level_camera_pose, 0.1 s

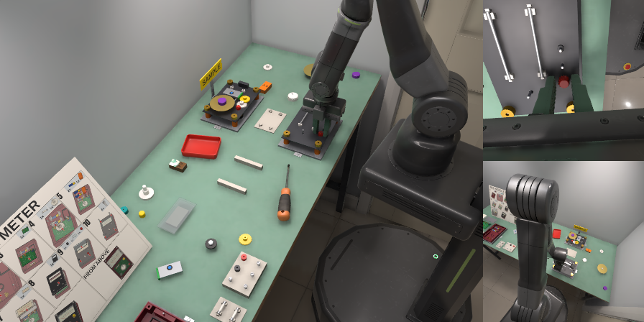R 192 891 941, 0 100 0, 88 0 -48, 20. Base. Camera 947, -4 73 68, 100 5 0
R548723485500600500588500452020 B500500500

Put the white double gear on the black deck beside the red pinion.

R548722485
